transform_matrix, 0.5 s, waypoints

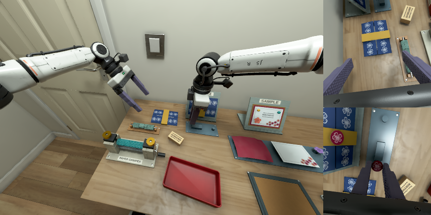R 487 -136 62, 0 0 -100, -99 14 0, 27. L 564 106 108, -8 -56 -82, -99 14 0, 118. Base. Head 1 44. Camera 152 2 456, 72 2 -69, 2 -100 0
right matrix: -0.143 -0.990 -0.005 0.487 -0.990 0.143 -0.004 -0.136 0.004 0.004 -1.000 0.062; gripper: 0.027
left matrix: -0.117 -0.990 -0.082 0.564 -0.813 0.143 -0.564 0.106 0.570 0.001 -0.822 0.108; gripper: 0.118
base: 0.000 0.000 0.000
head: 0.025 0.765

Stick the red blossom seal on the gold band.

right matrix: -0.143 -0.990 0.000 0.531 -0.990 0.143 0.002 -0.032 -0.002 0.000 -1.000 0.053; gripper: 0.022
left matrix: -0.117 -0.990 -0.082 0.564 -0.812 0.142 -0.566 0.106 0.572 0.000 -0.820 0.108
head: 0.023 0.765
